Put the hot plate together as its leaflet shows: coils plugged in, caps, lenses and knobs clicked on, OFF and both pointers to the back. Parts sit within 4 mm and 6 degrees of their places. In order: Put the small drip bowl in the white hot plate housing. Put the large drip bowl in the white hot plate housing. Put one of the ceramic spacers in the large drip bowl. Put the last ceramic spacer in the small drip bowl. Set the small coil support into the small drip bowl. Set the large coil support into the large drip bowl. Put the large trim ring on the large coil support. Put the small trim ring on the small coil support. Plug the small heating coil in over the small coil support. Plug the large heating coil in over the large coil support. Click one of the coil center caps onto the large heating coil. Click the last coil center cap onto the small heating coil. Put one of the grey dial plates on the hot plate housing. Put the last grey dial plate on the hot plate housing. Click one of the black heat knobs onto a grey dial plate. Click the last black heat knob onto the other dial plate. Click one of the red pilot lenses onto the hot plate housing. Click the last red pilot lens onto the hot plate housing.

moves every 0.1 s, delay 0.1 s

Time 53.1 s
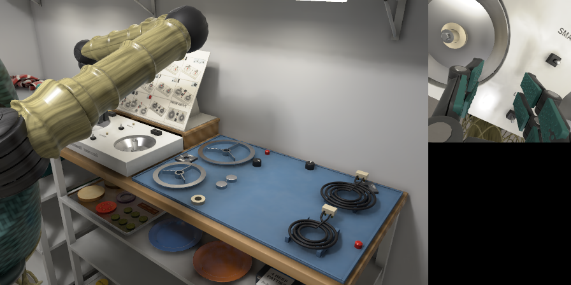C524 R402617565500600500589500454053e492529491

R536501462499502500500e535496464
R537501462499503500500e534496462
R537502462499503500500e532497461
R536502462499502500500e530498459
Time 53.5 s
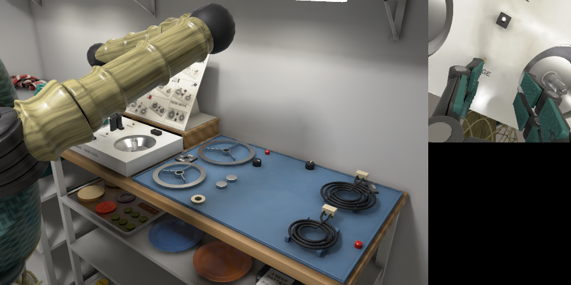C524 R417618551500600500587501451053e508527474

R536501462499502499500e529499458
R537501462499503499500e528500456
R537501462499503500500e527501453
R537502462499502500500e525502451
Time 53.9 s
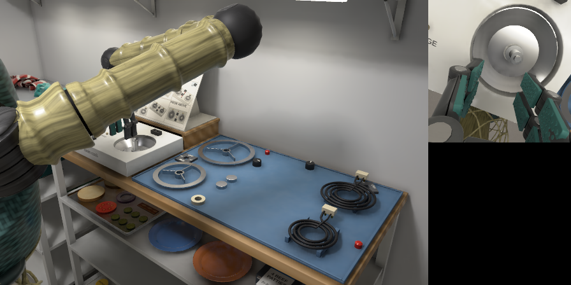C524 R433618534500600500585500448053e521527454

R537501463499502500500e523503449
R537501462499503499500e521505448
R536501462499503499500e519506447
R536502463499502500500e517507444
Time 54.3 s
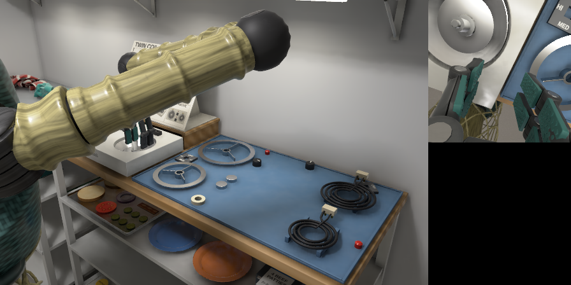C524 R449618517500600500583500445053e530529430

R536502463499502500500e514508443
R536501462499503499500e512510441
R537501462499503499500e509511440
R537501463499502500500e506514439
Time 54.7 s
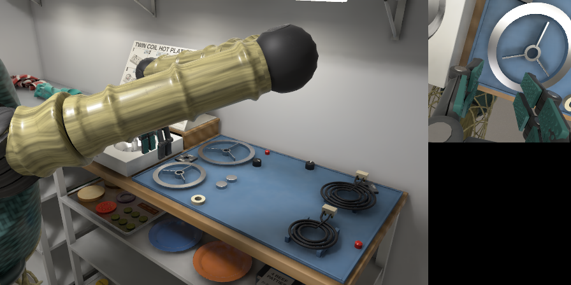C524 R465619500500600500581500442053e536534403

R537501462499502500500e503516437
R536501462499503499500e500517438
R535501463500503499500e496519440
R535503464499502499500e494521442
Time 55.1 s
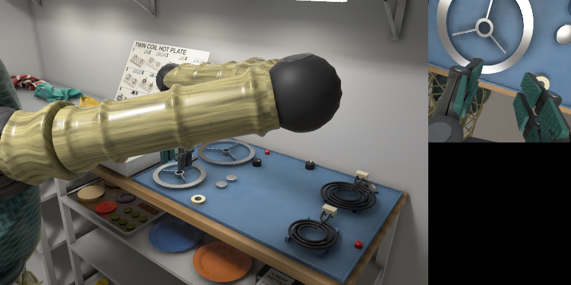C524 R481619484500600500579500439053e535542375

R530511469499502499500
R523520477
R513523488
R504520497
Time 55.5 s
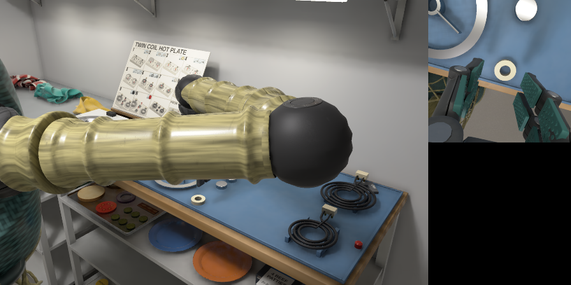C524 R493627471500600500578500437053e533550359

R500512500
hold
R500500500500501500500
hold
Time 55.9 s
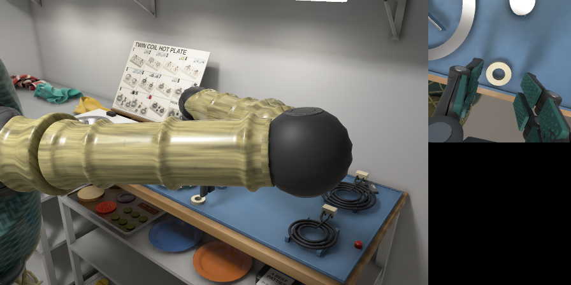C524 R494630471500600500577500436053e533551360

R499501500
R499506501
R499513501
R499516501
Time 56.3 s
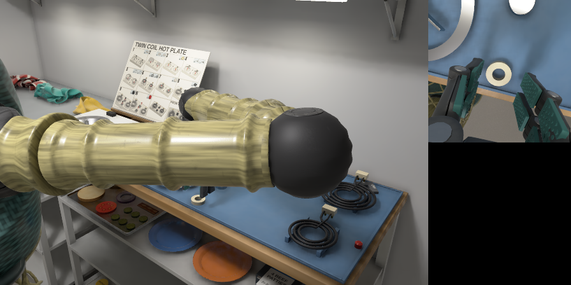C524 R493632471500600500577500436053e534552361

R500515501
R500512500
R499508500e501506500
R499504500
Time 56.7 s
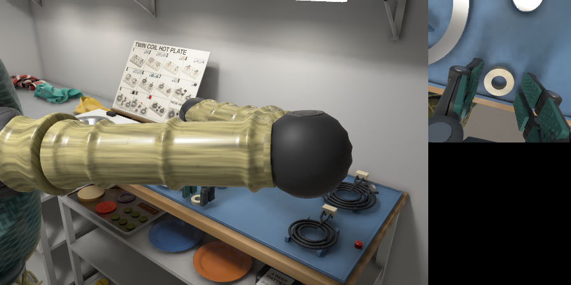C524 R493638471500600500577500436053e534553362

hold
hold
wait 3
R499499501
hold
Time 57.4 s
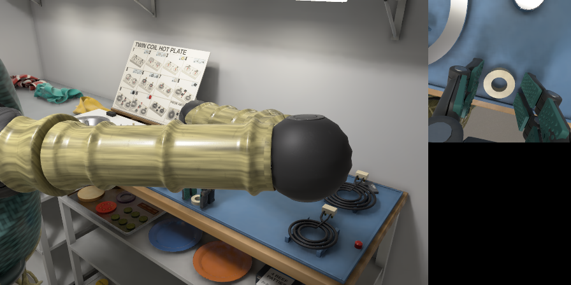C524 R493639471500600500577500436053e534554362

hold
hold
R500500500500500500460
R500500500500500500460
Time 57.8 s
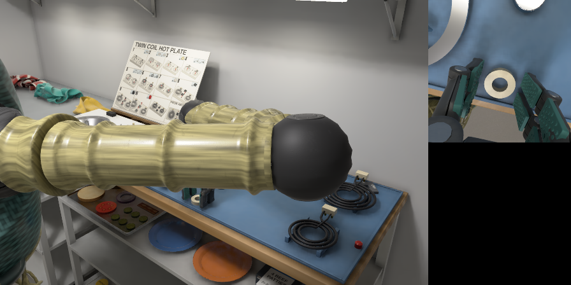C524 R493639471500600500577500436037e534554362

R499500500500500500460
R499500500500500500490
R499494501500500500490
R499483501500500500490
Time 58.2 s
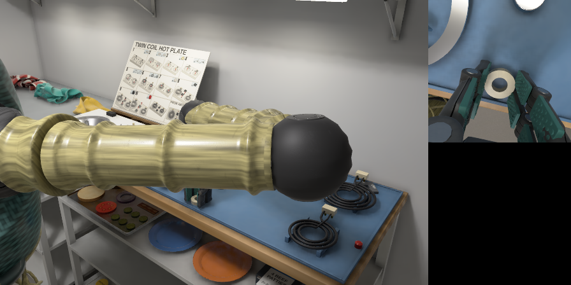C524 R493638471500600500577500436035e534553362

R493475508
R483474520
R474480532e507479548
R469487540e507479559
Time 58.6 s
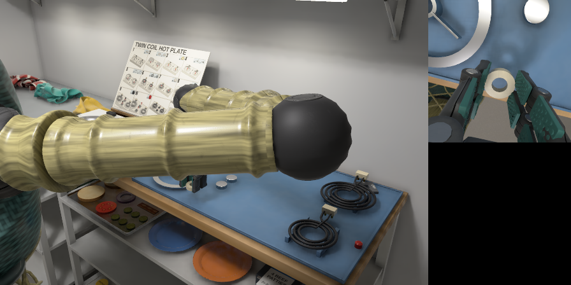C524 R487628480500600500577499436035e536546373

R467491542e504480564
R466492541e501482562
R466493542e498483561
R466493542e494485561
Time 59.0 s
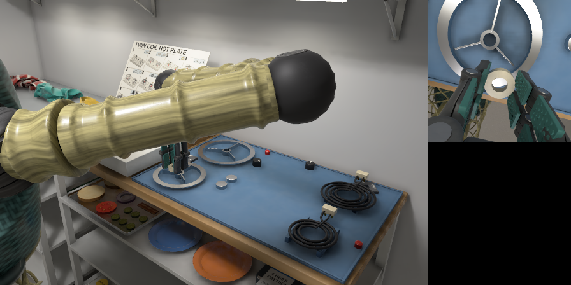C524 R472624498501600499577499436035e536537401

R466493542e491486560
R467493542e488489558
R466492542e486490556
R466492542e483492555
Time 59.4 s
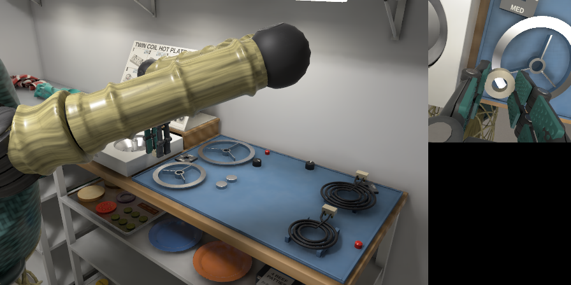C524 R457621517500600499577499436035e531531428

R467493541e481492552
R467493541e479493550
R467494541e478495548
R470498538e479498543
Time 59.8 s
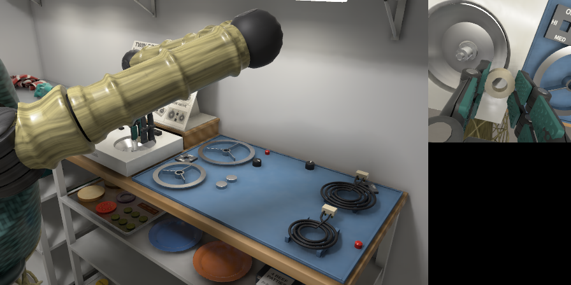C524 R441618537500600499577499436035e522528451

R477505529e484502533
R489514515e492508519
R497514504e499508507
R501507500
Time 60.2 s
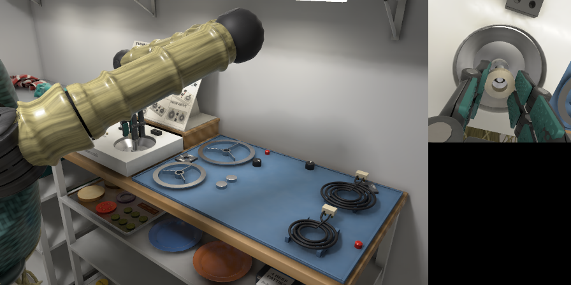C524 R436622543500600500577500436035e517530461

hold
hold
hold
R500503500
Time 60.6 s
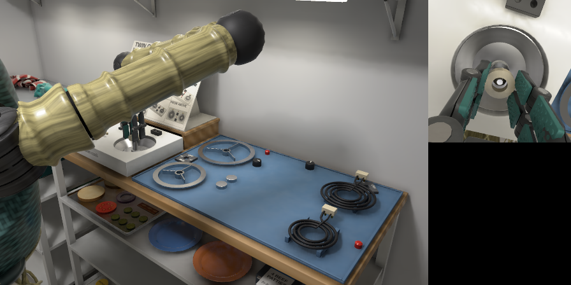C524 R436622543500600500577500436035e518530461

R499505500
R499506500
R500504500
R500502500
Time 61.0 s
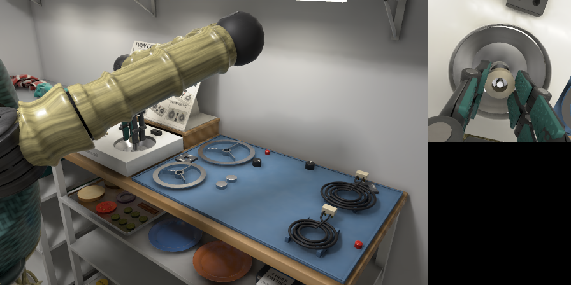C524 R436625543500600500577500436035e517531462

hold
hold
R500506500
R500511500
R500513500e501509503
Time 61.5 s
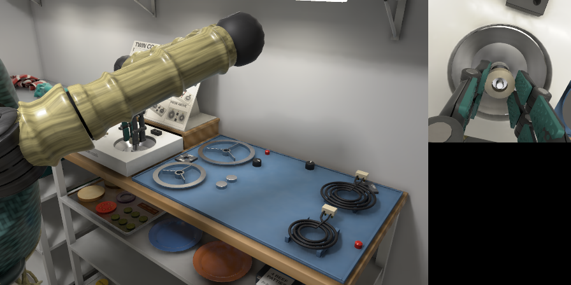C524 R436627543500600500577500436035e517532463

R500512500e501509503
R500509500e501506502
R500506500
R500504500
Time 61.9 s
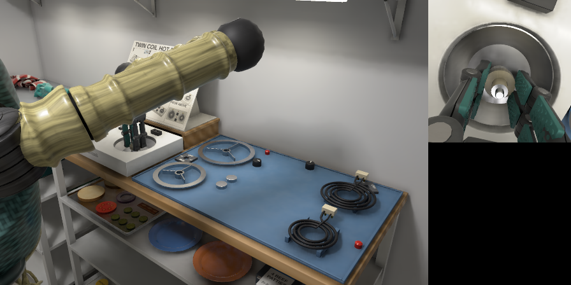C524 R436632543500600500577500436035e518535464

hold
hold
R499500500500500500515
R499500500500500500511
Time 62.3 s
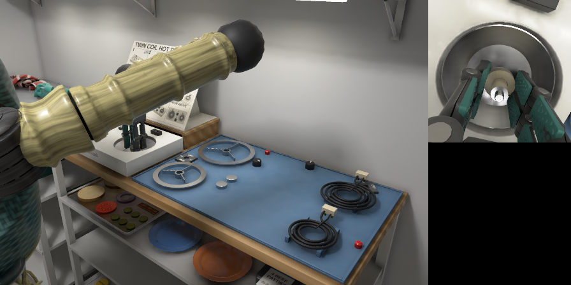C524 R436632543500600500577500436035e518535464

hold
hold
R500495500
R500485500
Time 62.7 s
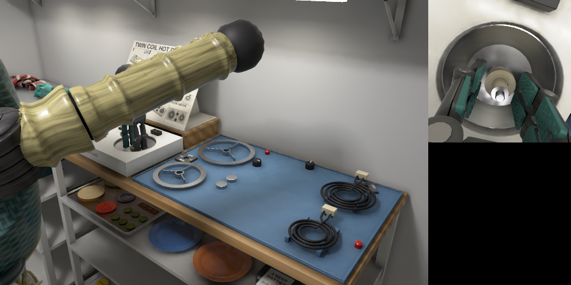C524 R436632543500600500577500436046e518535464

R503475497500501500500e502488490
R508468492500503500500e505486482
R517473485500506500500e510487473
R527487476500510500500e516492463
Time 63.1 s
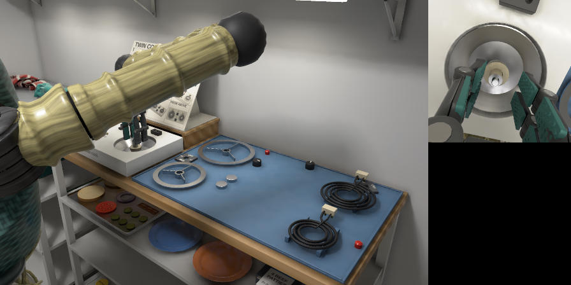C524 R440619539500600500574500432046e520529455

R534498470500512500500e519498457
R536504468499513500500e519503456
R536505468499513500500e518505455
R535505469499513500500e516505454
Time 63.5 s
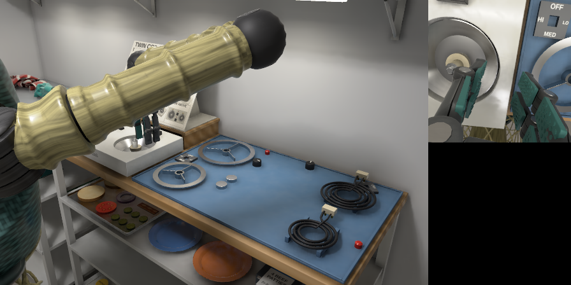C524 R454620527500600500561500421046e529529435

R536505468499513499500e514506454
R536506468500513499500e512507453
R533508470500513500500e510508455
R529511474499511500500e508510462
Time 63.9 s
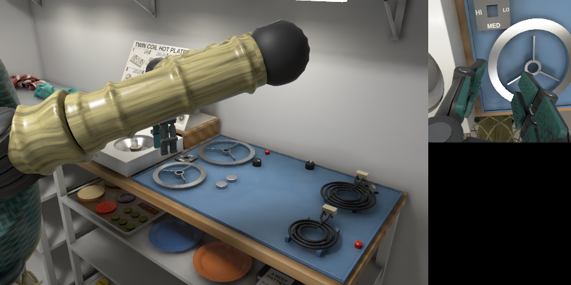C524 R471623512500600500542500409046e534533414

R521514482499507499500e505509476
R509516492499503499500e503509493
R502513499
R499506501500500500500
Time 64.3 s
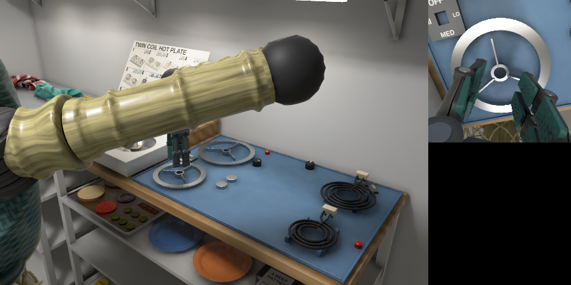C524 R477629507500600499536499407046e536537408

R499501500
hold
hold
R500507501
